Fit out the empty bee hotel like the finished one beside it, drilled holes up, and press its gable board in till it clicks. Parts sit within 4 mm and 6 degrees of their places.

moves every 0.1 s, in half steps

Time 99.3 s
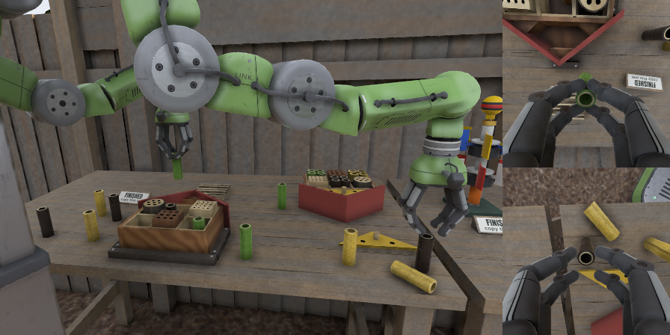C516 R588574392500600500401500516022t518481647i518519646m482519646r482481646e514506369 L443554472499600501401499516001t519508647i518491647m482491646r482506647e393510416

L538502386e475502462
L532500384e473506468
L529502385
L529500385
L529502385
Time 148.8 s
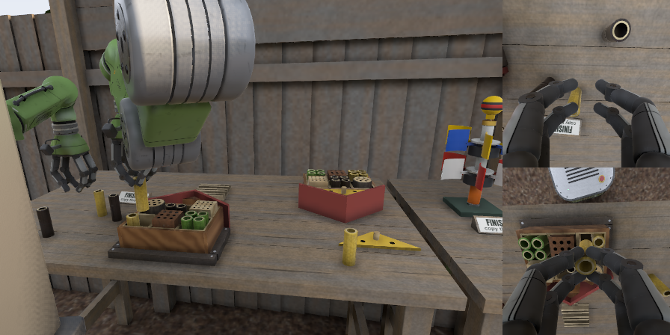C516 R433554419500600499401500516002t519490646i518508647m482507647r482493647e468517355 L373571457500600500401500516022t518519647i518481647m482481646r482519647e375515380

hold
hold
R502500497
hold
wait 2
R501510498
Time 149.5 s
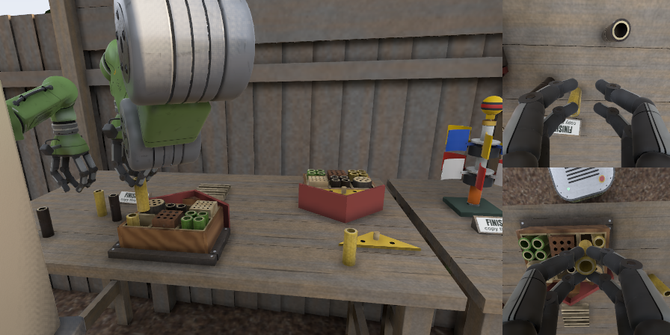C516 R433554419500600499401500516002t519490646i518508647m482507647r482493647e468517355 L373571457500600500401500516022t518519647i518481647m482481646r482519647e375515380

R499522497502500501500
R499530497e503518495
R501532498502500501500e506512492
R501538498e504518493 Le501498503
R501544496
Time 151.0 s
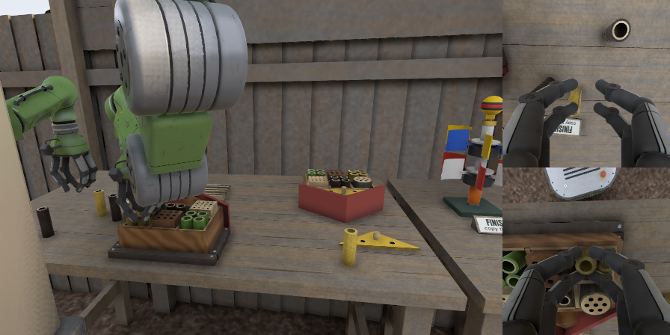C516 R433576418499600500401499516008t519488647i518511647m482510647r482490647e470528351 L373571457500600500401500516022t518519647i518481647m482481646r482519647e375515380

Rt500494500i500509499r500491499
Rt500497500i500506499r500493499
Ri500502500r500497500
L501498498
R501486498i500499500 L513498499
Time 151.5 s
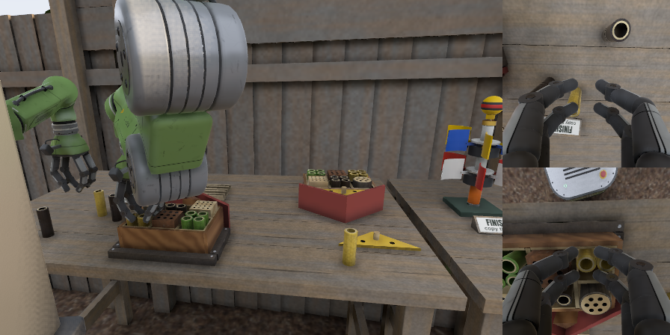C516 R433576418499600500401499516019t519483647i518518647m482517647r482482647e470528351 L373571457500600500401500516022t518519647i518481647m482481646r482519647e375515380

R506470499t500499500i500500499m500501500 L528498502
R530468508t500498500i500502500m500502500r500499500 L550498505
R566478520i500502500 L573498506
R593490531 L587498507500502500500
R605496534 L588500509
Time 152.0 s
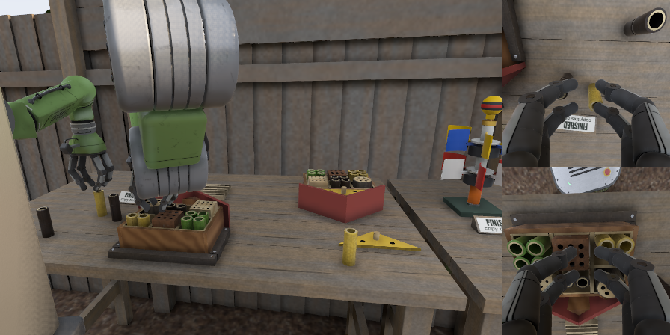C516 R444571422499600500401499516022t519481647i518519647m482519647r482482647e471526351 L387571458500600500401500516022t518519647i518481647m482481646r482519647e380514381

R606498535 L566510506
R606500535 L537518503
R606500528 L513518499
R609498520
R609498506
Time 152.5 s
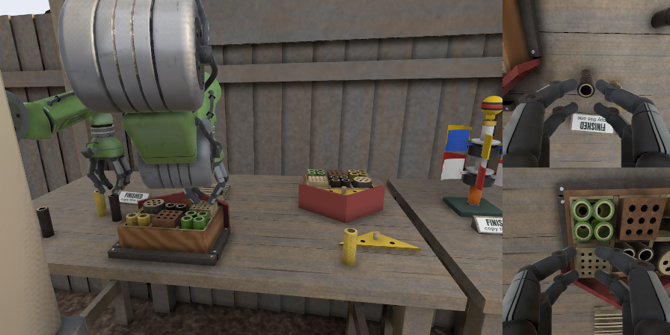C516 R472571430498600500401498516023t519481647i518519647m482519647r482481647e474525354 L397574460500600500401500517022t518519647i518481647m482481646r482519647e384514383

R611498493 L499498497
R611500478e513488492
R610500468 Le501500506
R607498463
R604500459
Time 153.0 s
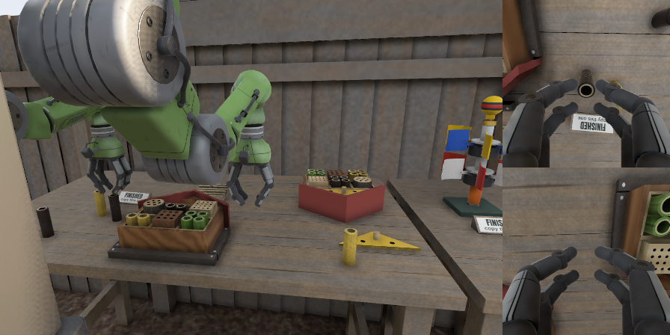C516 R500571425498600500401498516023t519481647i518519647m482519647r482481647e478523353 L397574459500600500401500517022t518519647i518481647m482481646r482519647e384514383

R605496462
R606500460
R606500458
R603498454
R599498449
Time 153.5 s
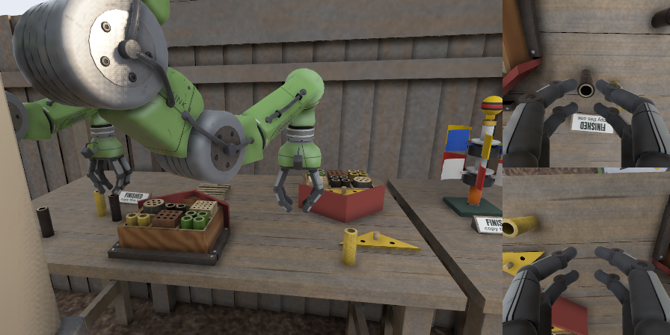C516 R527571415498600500401498516023t519481647i518519647m482519647r482481647e482521353 L397574460500600500401500517022t518519647i518481647m482481646r482519647e384514383

R598498443
R592498441
R586498444
R563508456
R537518474498500496500
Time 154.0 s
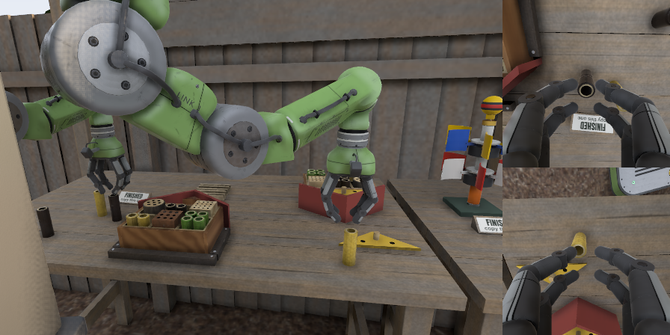C516 R550571401499600501401498516023t519481647i518519647m482519647r482481647e490520354 L397574459500600500401500517022t518519647i518481647m482481646r482519647e384514383

R514518490
hold
hold
R497498498
hold
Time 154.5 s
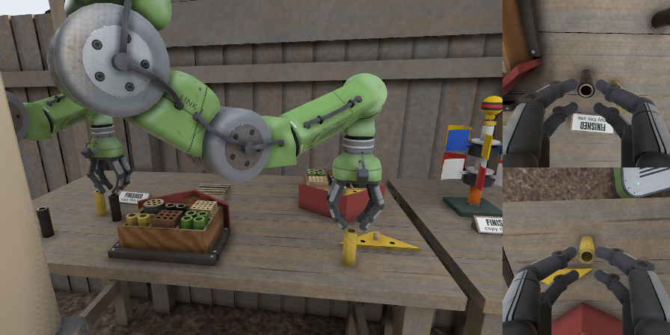C516 R552574400500600500401500516023t519481647i518519647m482519647r482481647e490521354 L397574460500600500401500517022t518519647i518481647m482481646r482519647e384514383

hold
hold
R497498498
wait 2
L498512499t500498500i500502500m500501500r500499500
L498524499t500497499i500504499m500503499r500497499
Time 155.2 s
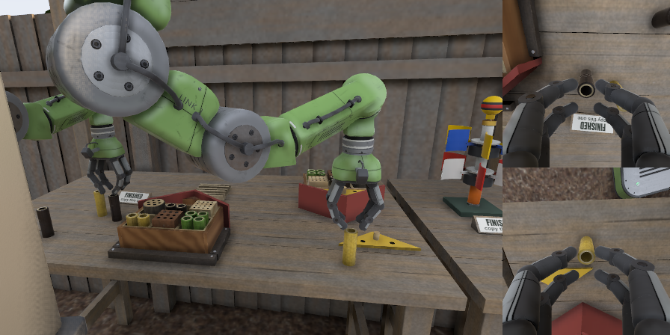C516 R552574400500600500401500516023t519481647i518519647m482519647r482481647e490521354 L397575460500600500401500517022t518519647i518481647m482481646r482519647e384514383

L498530499498500499500t500496499i500505499m500504499r500495499
L498526499t500495500i500505500m500504500r500495500
L497516498t500496500i500504500m500503501
L498506496t500496500i500504500m500503501r500496500
Lt500495500i500505500m500504500r500495500
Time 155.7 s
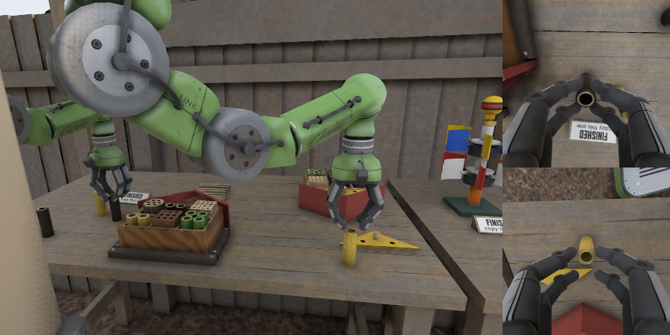C516 R552574400500600500401500516023t519481647i518519647m482519647r482481647e490521354 L397581460500600499401500517009t518512646i518488646m482486647r482513646e384515384

Li500505500m500505500
Lt500495500i500505500m500505500r500496500
Lt500495500i500500499m500505500r500501500
L498496499t500495500i500499500m500506500r500501500
L498480499t500499499i500502499m500502499r500498499
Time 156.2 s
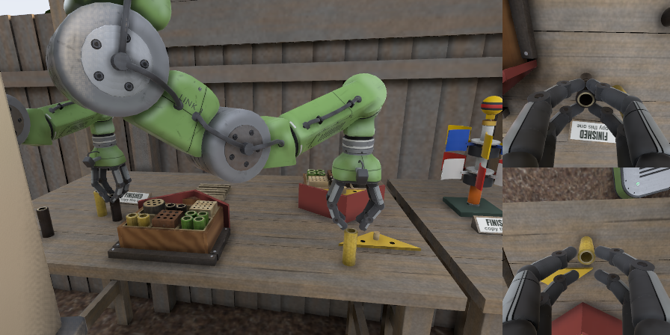C516 R552574400500600500401500516023t519481647i518519647m482519647r482481647e490521354 L397580460500600500401500517001t518507647i518490647m482491647r482511647e384515384

L498460499t500497498i500507498m500505497r500494498
L499434497
L501416496i500506498m500505498r500494498
L512408493
L529414486
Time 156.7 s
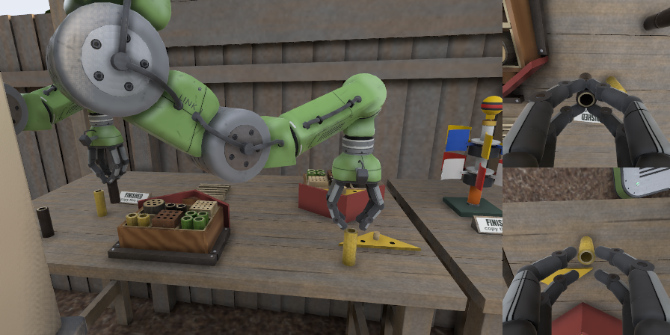C516 R552574400500600500401500516023t519481647i518519647m482519647r482481647e490521354 L398564459500600500401500517000t519507647i518492646m482492646r482509646e384510383

L560434475
L587458464
L603482458
L607492456
L609500455e541498486
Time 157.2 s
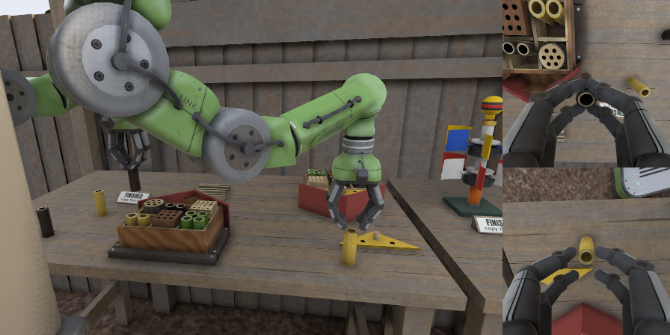C516 R552574400500600500401500516023t519481647i518519647m482519647r482481647e490521354 L419554451500600500401500517000t519507647i518492646m482492647r482509646e392505380

Re500492500 L608498457e543502490
L603500458e545500494
L593498461e541492496
L572500469e533492498
L548498479e523494498
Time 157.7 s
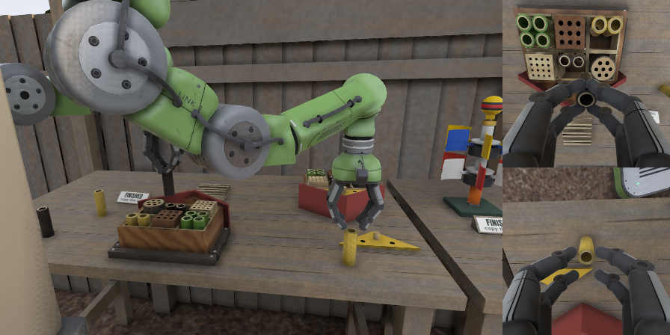C516 R552574400500600500401500516023t519481647i518519647m482519647r482481647e490520354 L444554441500600500401500517000t519507647i518492646m482492647r482509646e403504378

L522498488e512498501
Le504498501
hold
hold
hold
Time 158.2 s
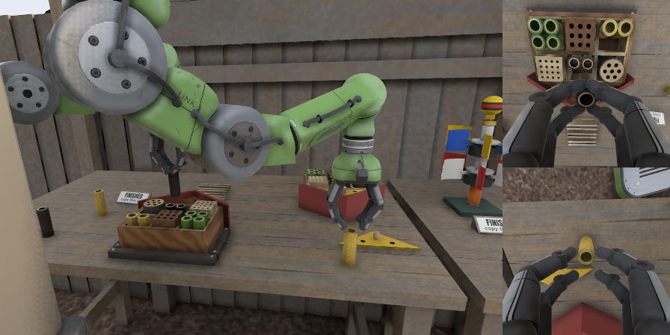C516 R551574400500600500401500516023t519481647i518519647m482519647r482481647e490520354 L447554440500600500401500517000t519507647i518492646m482492647r482509646e404504378

hold
R498512496t500502499i500497499m500496499r500504499 L499510497
R498524496t500504499i500495499m500494498r500506498 L501522498502500501500
R498530496t500505500i500495500m500495500r500506500 L498528499502500504500
R498526496m500496500 L498528499
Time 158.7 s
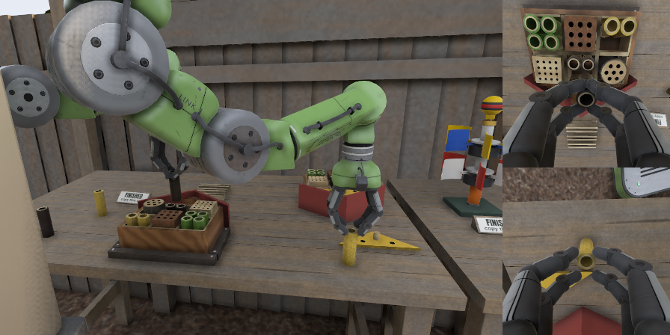C516 R552578400500600499401500516015t519484646i518515646m482514646r482486646e490521354 L448558440499600500401499517000t519507647i518492646m482492647r482509646e404505377

R497516498t500504501i500496501m500497501r500503501 L498534499
Rt500504500i500496500m500495500r500505500 L499540497
Rt500505500i500495500m500495500r500506500 L495548497
Rt500505500i500494500m500495500r500506500 L494552498
Rt500501500i500499500m500499500r500504500 L494546498
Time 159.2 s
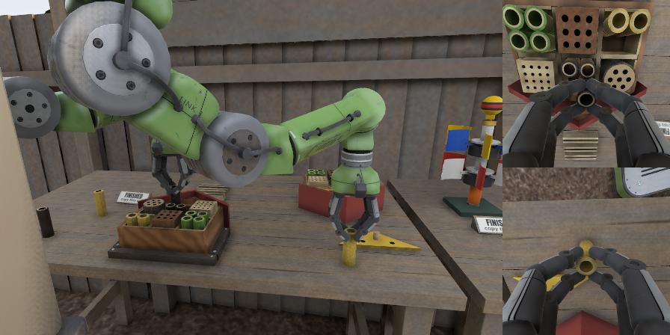C516 R551580400500600500401500516005t519490647i518511647m482509647r482491647e489522354 L447569440498600500401498517000t519507647i518492646m482492647r482509646e404510377

Rt500502499i500496498m500496498r500504498 L496532499
Rr500504497 L497518498t500500499i500502499m500502499r500498499
R499498497t500505499i500494498m500494498r500505498 Lt500505500i500496500m500496500r500503500
Rr500505498 Lt500508500i500492500m500493500r500507500
Lt499508500i500491500m500493500r500507500
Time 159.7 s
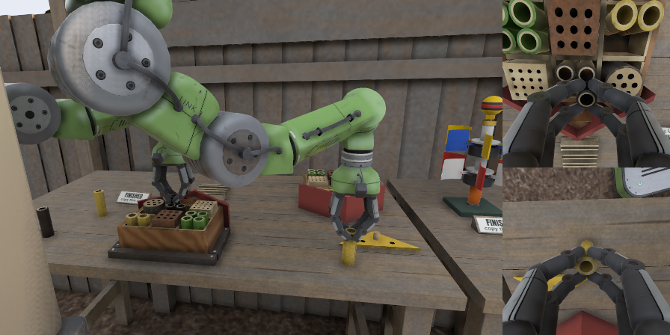C516 R551580400500600500401500516002t519492647i518509647m482508646r482493647e489522354 L447574440498600500401498517005t519511646i518490646m482489646r482512646e403512377

Lt499506500i500492501r500506500
Lt500502500i500494501r500502500
hold
hold
hold
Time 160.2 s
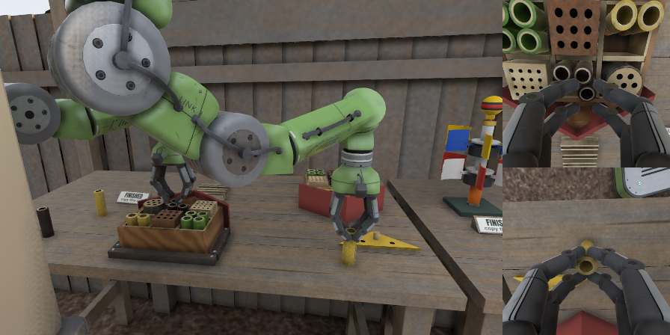C516 R551580400500600500401500516001t519492647i518509647m482507646r482493647e489522354 L447574440499600500401499517018t519516646i518483646m482484647r482516646e403512377

hold
R498478499 L490486501i500499501
R498456499 L479476505t500503500i500496501m500497500r500503500
R498430499 L451478520i500498500
R494416498 L422490530i500500499
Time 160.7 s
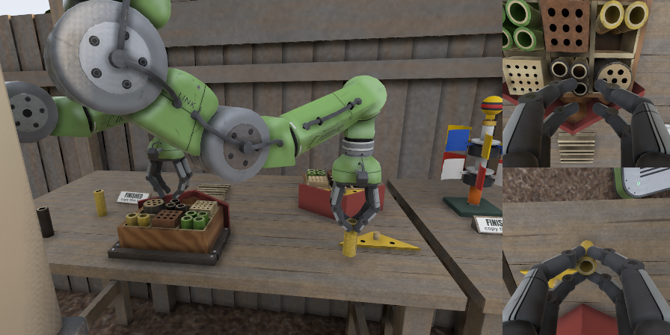C516 R552573400500600500401500516001t519492647i518509647m482507646r482493647e490520354 L443571442499600501401498517022t519518646i518480647m482482647r482518646e401511377

R484408506 L401498540
R468414519 L394498542501500498500i500501500
R444436537 L393498544
R421460553 L394500542
R407482560 L396498544
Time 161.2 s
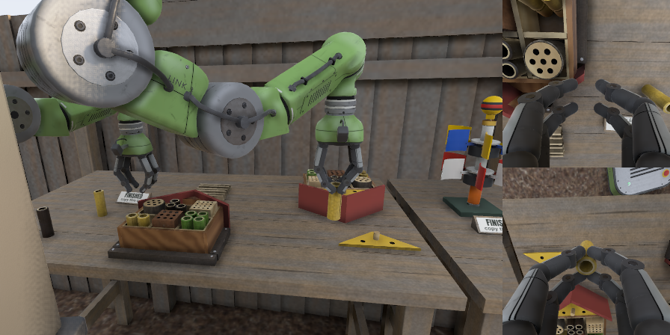C516 R541555407501600500401501516001t519492647i518509647m482507646r482493647e487513355 L417571454500600500401500517022t519519646i518481647m482481647r482519646e391512380

R402492564500500500500 L394498542
R401498566 L394498542500498500500
R401500566 L396498541
R400500563 L398498540
R398498559e484492520 L409500538e479496520
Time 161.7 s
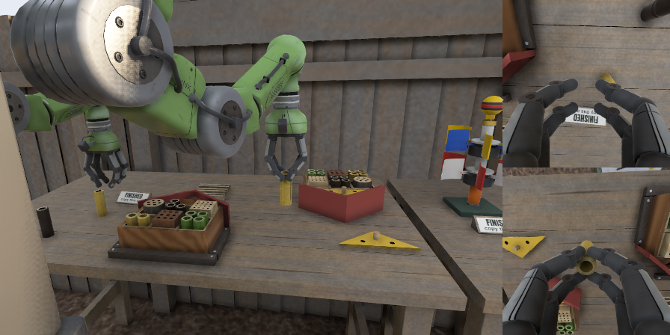C516 R516554424502600499401502516001t519492647i518509647m482507646r482493647e482514358 L390571465500600500401500516022t519519646i518481647m482481647r482519646e381510388

R394500547500500500500e483490515 L437512525e476500525
R389498536 L465520513500500500500e486502517
R384500519e477500502 L487516501
R383498506e477498492
R384498494e478500490
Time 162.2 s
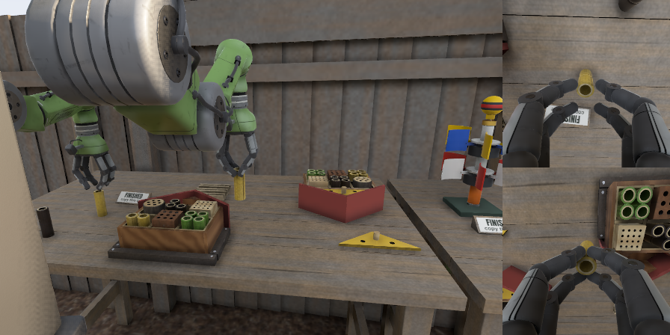C516 R488554432502600499401503516001t519492647i518509647m482507646r482493647e477513359 L381574469500600500401500516022t519519646i518481647m482481647r482519646e378510391

R383498491e480500491 L501500496
R382500489499500502500e482498495
R382500486e479500503
R381502483e478502504
R385500481e478494504 Le501502503
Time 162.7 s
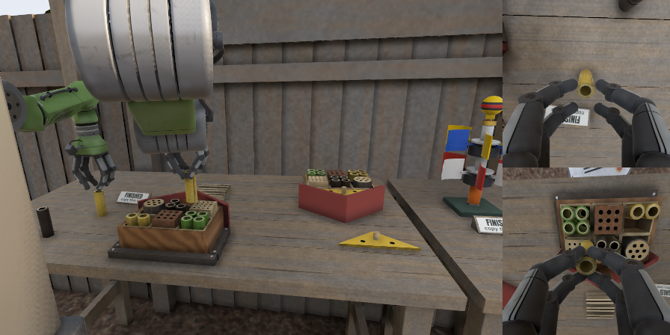C516 R457554430503600498401503516001t519492647i518509647m482507646r482493647e471513358 L381574469500600500401500516022t519519646i518481647m482481647r482519646e378510391

R391498480e477496509
R399498478e476500510
R420498483
R447498489
R476500493
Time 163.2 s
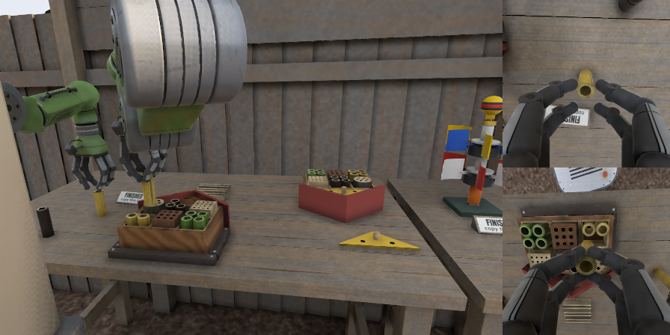C516 R434554426502600499401503516001t519492647i518509647m482507646r482493647e466512360 L381574469500600500401500516022t519519646i518481647m482481647r482519646e378510391

R492500497500500500500
hold
hold
hold
hold
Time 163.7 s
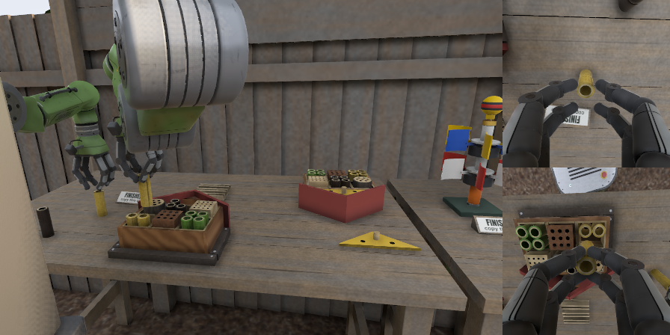C516 R433554426502600499401503516001t519492647i518509647m482507646r482493647e466512360 L381574469500600500401500516022t519519646i518481647m482481647r482519646e378510391

R502498497
R504498498 L501498498
hold
hold
hold
R499510497 L502510497t500499500i500502500m500502500r500499500
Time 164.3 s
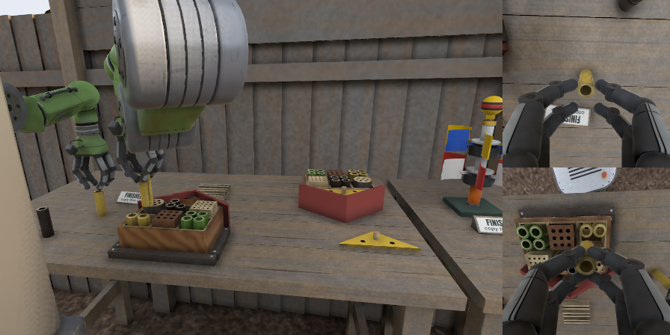C516 R434554426502600499401503516001t519492647i518509647m482507646r482493647e466512360 L381574469500600500401500516022t519519646i518481647m482481647r482519646e378510391

R499522497 L502524497t500497499i500505499m500505499r500496499
R499530497 L501532496t500498500i500502500m500502500r500498500
R500530500 L499528497t500496500i500505500m500505500r500496500
R501534498 L499516497r500497501
R501540498 L501504498t500496500i500505500m500505500r500496500
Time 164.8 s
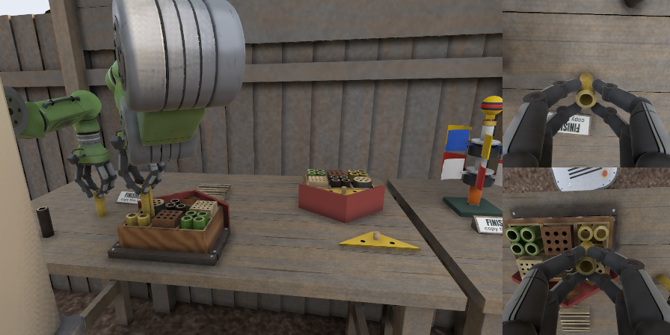C516 R434563426503600498401503516001t519492647i518509647m482507646r482493647e466517359 L381580469500600500401500516012t519514646i518487647m482487646r482515647e378512391

R502548497 Lt500496500i500505500m500505500r500495500
R504552498 Lt500496500i500505500m500505500r500495500
R505544496 Lt500496500i500505500m500505500r500495500
R505534496t499502498 Lt500499500i500502499m500502499r500499499
R501518498t499500499i500498499m500499499r500502499 Lt500498499i500504498m500504498r500496498
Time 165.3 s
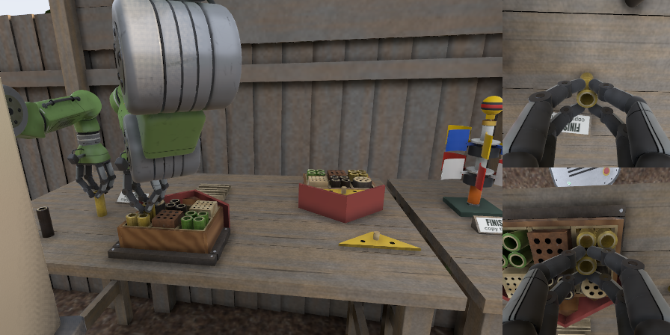C516 R435574425503600498401503516001t519492647i518509647m482507646r482493647e467522358 L381580469500600500401500516003t519510647i518491647m482491647r482511647e378512391

R501508498t499495500i500503500m500504500r500496500
Rt500493500i500507500m500508500r500492500
Rt500493500i500507500m500508500r500491500
Ri500507501r500492500
Rt500499500i500506501r500497500
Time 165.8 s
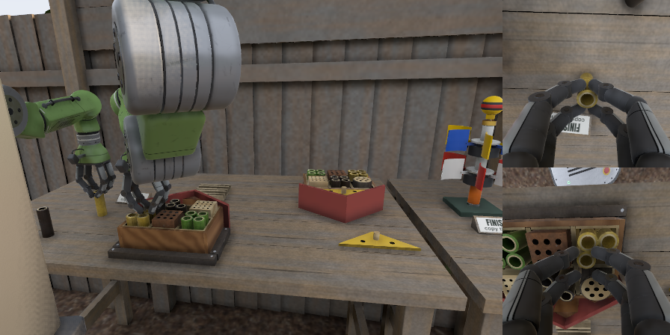C516 R435574425502600498401503516016t519484647i518515646m482516646r482483647e467523358 L381580469500600500401500516002t519510646i518492646m482492646r482510646e378512391

hold
hold
Ri500501500
R501496498i500499500 L499496497
R507484500503500499500i500498500 L499480497
